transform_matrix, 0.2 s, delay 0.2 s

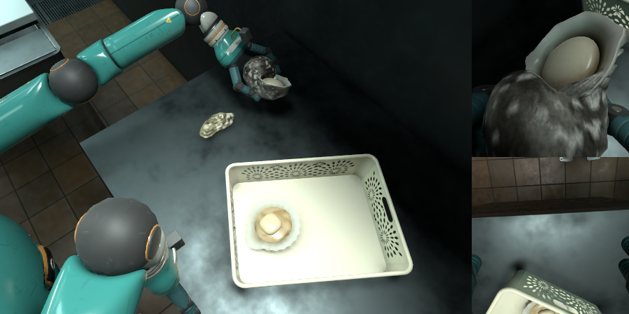R 371 -237 1043, 0 0 -100, 0 100 0, 126, tips 0 -75 146, 12 74 147, -12 74 147. L 793 10 984, 34 -74 -58, -94 -33 -12, 66, tips 0 47 145, 12 -38 147, -12 -33 146. Camera 411 -362 1563, 30 38 -88, 79 -62 0
right matrix: -1.000 0.001 0.000 0.371 0.001 1.000 0.001 -0.237 0.000 0.001 -1.000 1.043; gripper: 0.126; thumb: 0.000 -0.075 0.146; index: 0.012 0.074 0.147; middle: -0.012 0.074 0.147
left matrix: 0.100 -0.936 0.338 0.793 -0.581 -0.331 -0.744 0.010 0.808 -0.122 -0.577 0.984; gripper: 0.066; thumb: 0.000 0.047 0.145; index: 0.012 -0.038 0.147; middle: -0.012 -0.033 0.146

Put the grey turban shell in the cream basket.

right matrix: -1.000 0.001 0.001 0.370 0.001 1.000 0.001 -0.237 -0.001 0.001 -1.000 1.043
left matrix: 0.101 -0.936 0.338 0.792 -0.579 -0.331 -0.745 0.011 0.809 -0.120 -0.576 0.988; gripper: 0.051; thumb: 0.000 0.019 0.141; index: 0.012 -0.010 0.141; middle: -0.012 -0.020 0.144
